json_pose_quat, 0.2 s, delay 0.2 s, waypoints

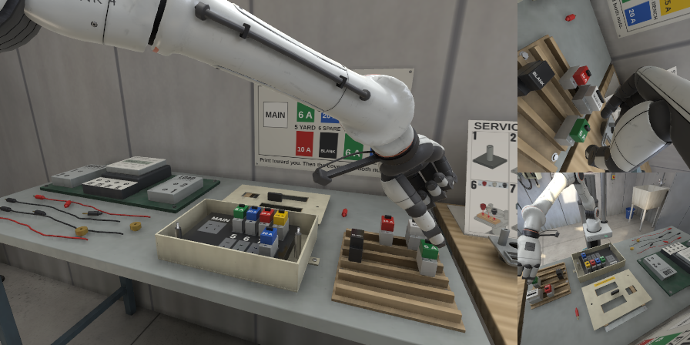R 683 -450 931, 11 -55 -83, 99 16 2, 34, tips 21 28 176, 21 105 178, 9 62 105, -14 57 93, -30 56 85. Base. Camera 108 -402 1189, 84 46 -30, 47 -88 -1
{"arm": {"position": [0.683, -0.450, 0.931], "rotation": [0.232, 0.622, 0.725, -0.183], "gripper": 0.034, "thumb": [0.021, 0.028, 0.176], "index": [0.021, 0.105, 0.178], "middle": [0.009, 0.062, 0.105], "ring": [-0.014, 0.057, 0.093], "little": [-0.030, 0.056, 0.085]}, "base": [0.000, 0.000, 0.000]}

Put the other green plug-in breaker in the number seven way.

{"arm": {"position": [0.682, -0.449, 0.913], "gripper": 0.027, "thumb": [0.021, 0.032, 0.177], "index": [0.021, 0.099, 0.178], "little": [-0.031, 0.056, 0.084]}, "base": [-0.001, 0.000, 0.000]}
